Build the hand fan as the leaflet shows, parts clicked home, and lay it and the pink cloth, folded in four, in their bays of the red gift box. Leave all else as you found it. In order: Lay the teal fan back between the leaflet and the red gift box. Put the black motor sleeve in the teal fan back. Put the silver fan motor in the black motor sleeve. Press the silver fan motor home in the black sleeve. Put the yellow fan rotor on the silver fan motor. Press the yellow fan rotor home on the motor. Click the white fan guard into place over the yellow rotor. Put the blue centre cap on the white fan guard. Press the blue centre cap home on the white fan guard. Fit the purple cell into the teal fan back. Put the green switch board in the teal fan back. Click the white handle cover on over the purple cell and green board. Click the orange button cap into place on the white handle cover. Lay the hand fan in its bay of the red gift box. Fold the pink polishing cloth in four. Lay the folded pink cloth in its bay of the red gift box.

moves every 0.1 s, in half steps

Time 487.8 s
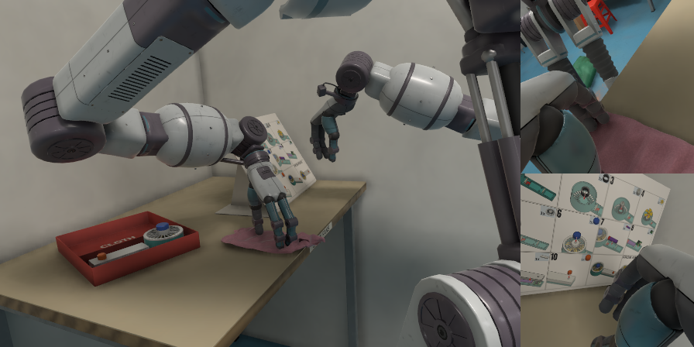C512 R538548528500600500462500593032t522532653i530584655m506584654e651536471 L493583468501600498452502588091t521498653i530387655m506387654e410505418

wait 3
Lt500499500
hold
L500502500
L500504500
hold
Lt500501500i500498500m500499500
L502504499t500502500i500497500m500497500
Li500499500
L500504497t500505500i500496500m500494500
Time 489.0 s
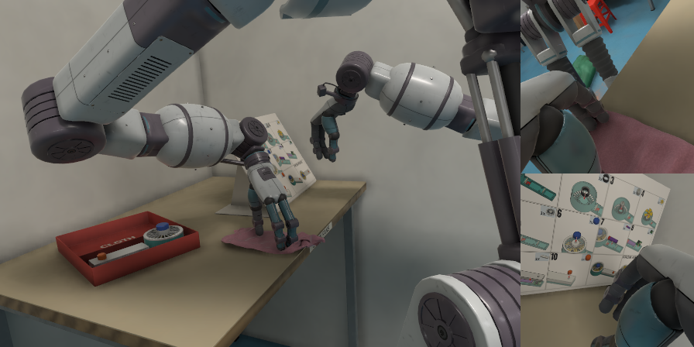C512 R538548528500600501462500593032t522532653i530584655m506584654e651536471 L493584468501600498452502588093t522499653i530385655m506385654e411505418

L500504497t500503500i500499500m500496501
Lt500506500i500496500m500493501
L502504499
L502504496t500507499i500494500m500491500
hold
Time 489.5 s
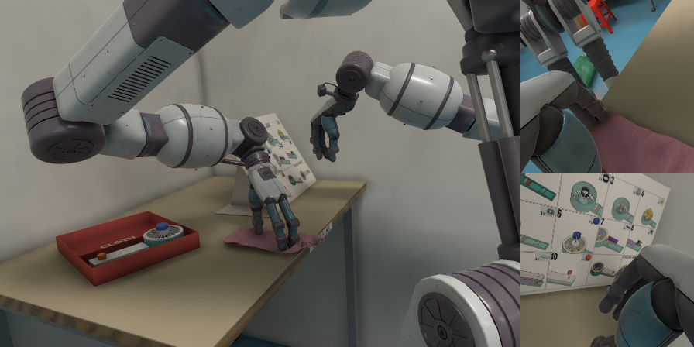C512 R538548528500600500462500593032t522532653i530584655m506584654e651536471 L493584468501600498452502588105t522505654i530379655m506379655e411505418

L502504496t500509498i500495500m500491499
Li500499500m500493499
L502504496t500508498i500497500m500490499
Lt500506499i500499500m500493500
L502504496t500508497i500497499m500489499
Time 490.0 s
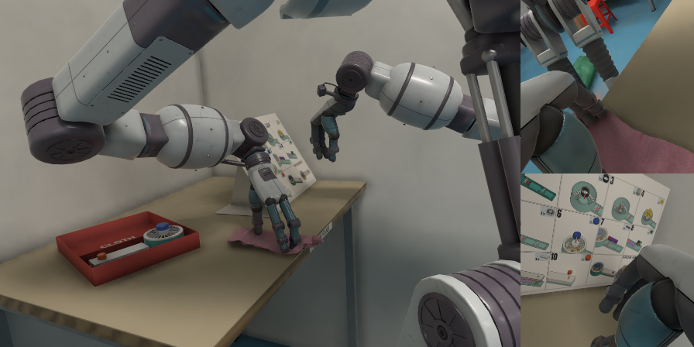C512 R538548528500600501462500593032t522532653i530584655m506584654e651536471 L494584467501600498452502588116t521511652i530374655m506374654e410505417

Lt501510496i500497499m500488499
Lm499487499
Lm499487498
Lt501507498i500499500
Lt501505498
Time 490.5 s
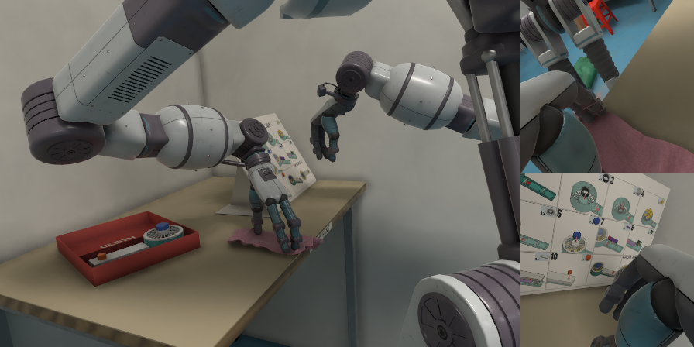C512 R538548528500600500462500593032t522532653i530584655m506584654e651536471 L494584467501600497452503588119t522514651i530370654m506367654e411505417

Lt501502499
Lt501501500
Lt501500501m500495499
Lt501499501m500496499
Lt501498501m500497500
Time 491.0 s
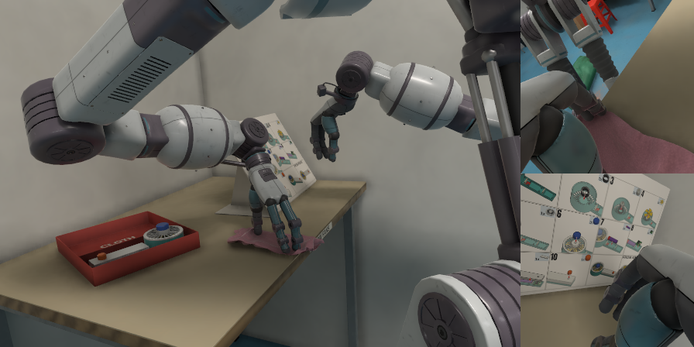C512 R538548528500600501462500593032t522532653i530584655m506584654e651536471 L494584467501600498452502588119t522511652i530371654m506365654e410505417

Lt501498501m500498500
Lt501499500m500499500
Lm500499500
Lm500501500
hold
Lm500502500
hold
Lm500502500
Lm500502501
Lm500502501
Lm500503501
Lt499500500
hold
L500500500
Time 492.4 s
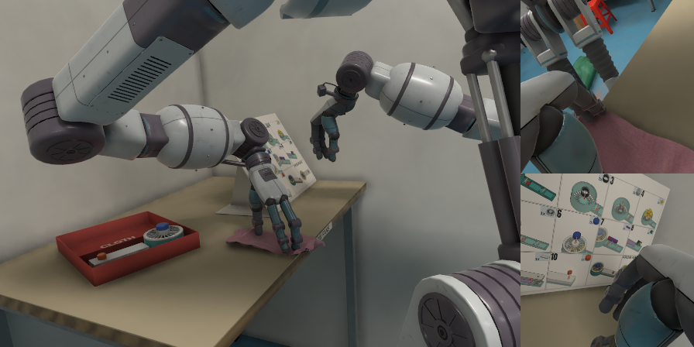C512 R538548528500600501462500593032t522532653i530584655m506584654e651536471 L494584467501600498452502588118t522509652i530371654m506369654e410505417

L500498500m500503501
L500496500
L502486499503498500500t500503500m500502500
L506476498505494503500t499495502i500502501
L513464497511488507500t499489501i500505501m500504499
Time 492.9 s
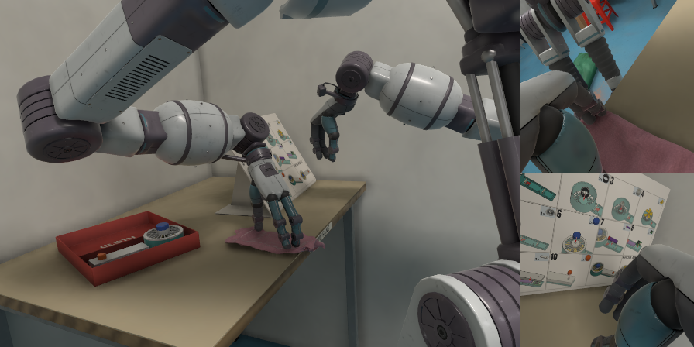C512 R538548528500600501462500593032t522532653i530584655m506584654e651536471 L495581466499600500450499587114t522507653i530372654m506372655e410504416

L519458495517480509500t500486501i500508501m500506500
L528456493524472514500t500490500i500509500m500509500
L537458489528468519500t500492500i500509500m500510500
L543466484530468525500t500491500i500510500m500510500
L548472480531468529500t500495500i500510500m500510500
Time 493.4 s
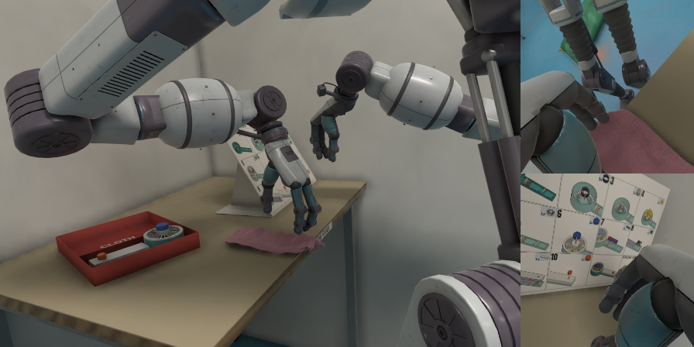C512 R538548528500600501462500593032t522532653i530584655m506584654e651536471 L502571465480596520433471569082t522490654i530388655m506387655e407502414

L556480477530468532500t500497500i500510500m500510500
L557482476529468533500t500498500i500510500m500511500
L556486477526470533500i500504500m500505500
L551488478523472533500t500498500i500503500m500505500
L540492484517478528500t500497500
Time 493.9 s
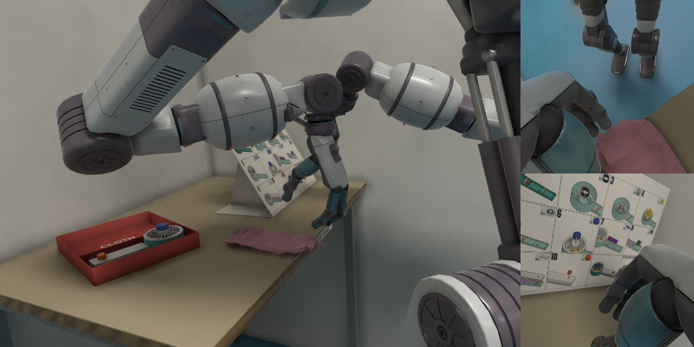C512 R538548528500600501462500593032t522532653i530584655m506584654e651536471 L514566460447579532432438540068t522487654i529399655m506399655e419512426

L527494489510486520500t500501500i500500499m500501500
L513496495505494509500t500494499i500505499m500502499
Lt500500499i500501500m500501500
Lt500499500i500501500
L498500501500500500500i500498500m500499500
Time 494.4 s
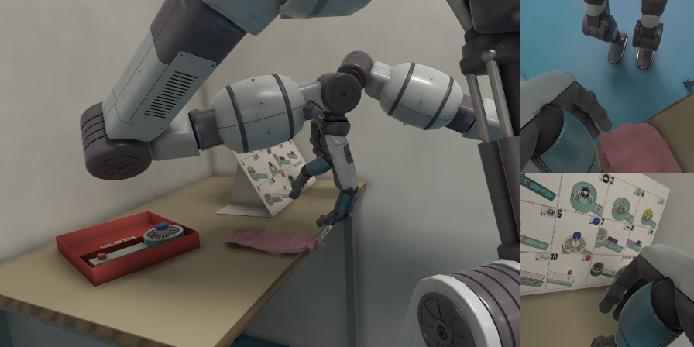C512 R538548528500600501462500593032t522532653i530584655m506584654e651536471 L516565459441574532435433535064t522485653i529401654m506400655e426517431

hold
L502504499501500502500
L507512492502500503500
L512524486505500509500
L520538480505498513500e533524520
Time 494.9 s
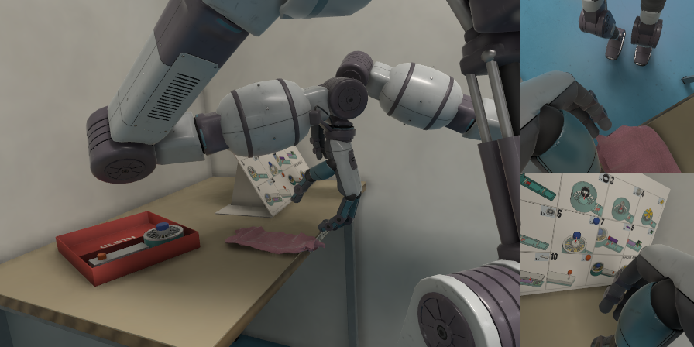C512 R538548528500600501462500593032t522532653i530584655m506584654e651536471 L518568457438571534438429533064t522485653i529400654m506399654e428518432

L523550477508498517500e540516535
L521554478508500517500e541512536
L515554486508500514500e534516521
L504552492506500511500
L493550501503500508500
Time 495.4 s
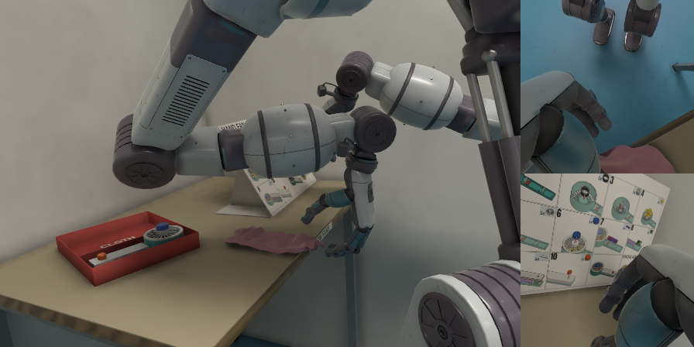C512 R538548528500600500462500593032t522532653i530584655m506584654e651536471 L521581453429559537447420528064t522485653i529400654m506399654e437523438

L487544505502500506500
L482536509502500503500
L479526512
L476516514
L474510513
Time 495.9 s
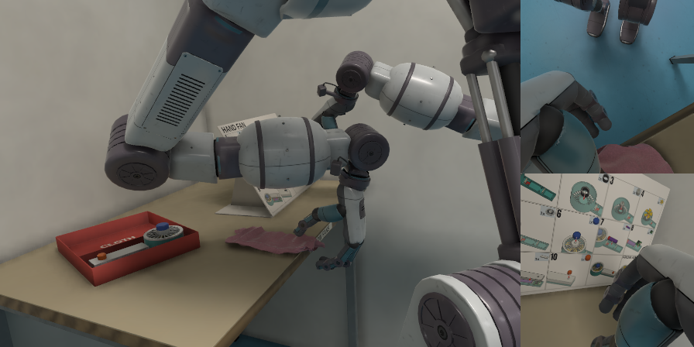C512 R538548528500600501462500593032t522532653i530584655m506584654e651536471 L515588456428557538449418527064t522485653i529400654m506399654e434523435

L479510512500500500500
L486512508
L491514505
L496514501
L498514501
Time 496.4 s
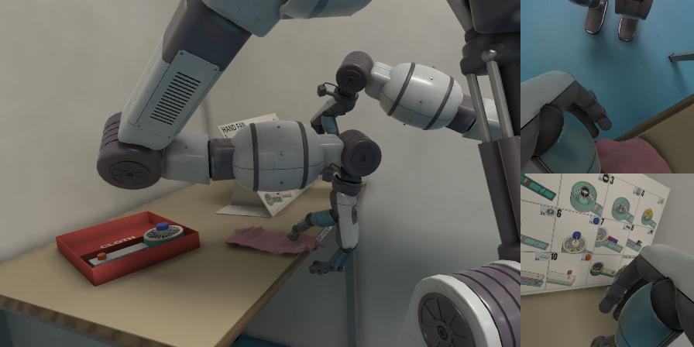C512 R538548528500600500462500593032t522532653i530584655m506584654e651536471 L513591458427557538449418527064t522485653i529400654m506399654e432522433

L500510500
L500506500
hold
L500502500
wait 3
L500502500
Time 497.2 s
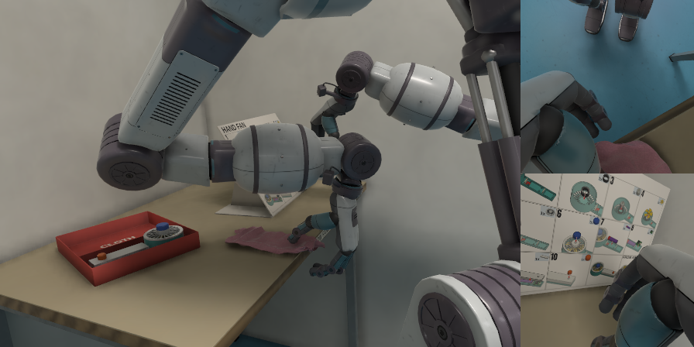C512 R538548528500600501462500593032t522532653i530584655m506584654e651536471 L513593458427557538449418527064t522485653i529400654m506399654e432522433

hold
L500502500
L500502500
L500504500
L500504500
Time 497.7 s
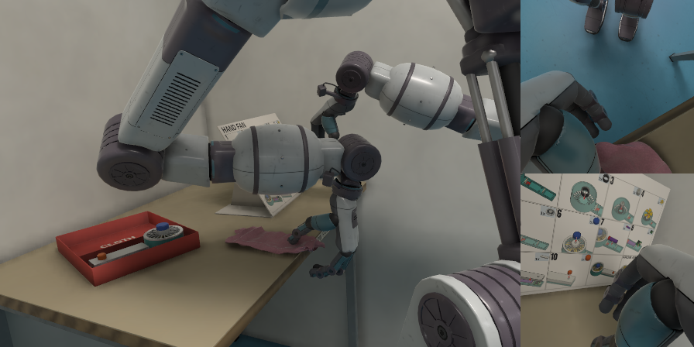C512 R538548528500600501462500593032t522532653i530584655m506584654e651536471 L513593458427557538449418527064t522485653i529400654m506399654e432522433

L500504500
hold
L500502500
L500502500
L503504498
L505504496
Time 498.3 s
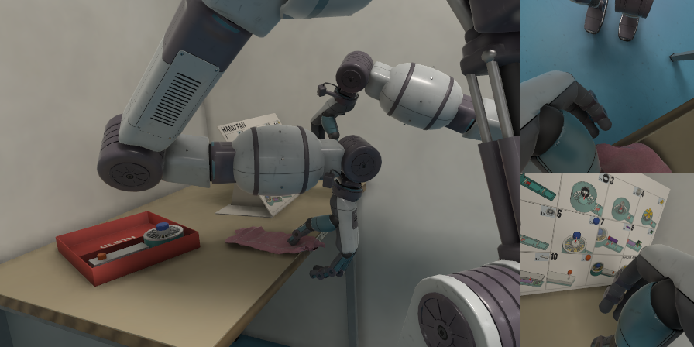C512 R538548528500600501462500593032t522532653i530584655m506584654e651536471 L513594458427557538449418527065t521486653i529400654m506399654e432523433

L508504497
L508502497t500497499
L508502497
L506502495t500495499
L508502497t500495500
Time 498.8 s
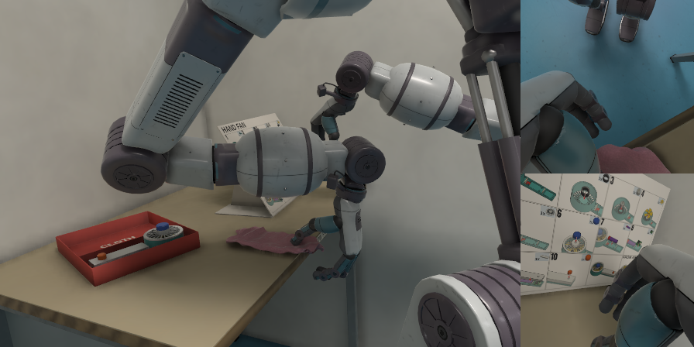C512 R538548528500600500462500593032t522532653i530584655m506584654e651536471 L514594457427557538449418527067t521487653i529400654m506399654e434524433

L508500497t500494500
L506500498t500493500
hold
Lt500492500
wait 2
L500496500t501491500
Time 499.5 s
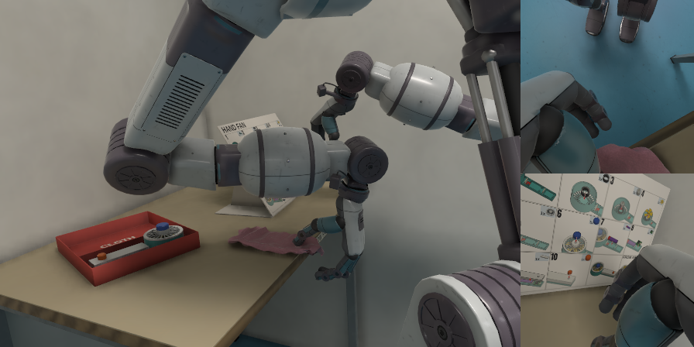C512 R538548528500600501462500593032t522532653i530584655m506584654e651536471 L515594456427557538449418527066t521487653i529400654m506399654e435525433

L498492501
L497486502t501491500
L495482504t500497500i500502500m500501500
L491484507t500498500
L486488508t500503500m500502500
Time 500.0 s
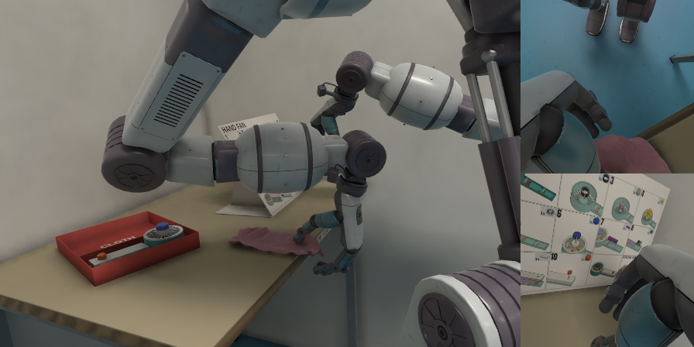C512 R538548528500600501462500593032t522532653i530584655m506584654e651536471 L515591457428557538449418527058t522479653i529401654m506400654e433523434

L485490510
L486490508t499500500i500501500
L491488505i500503500m500504500
L500484500t500496500m500501500
L504482499t500499500i500501500
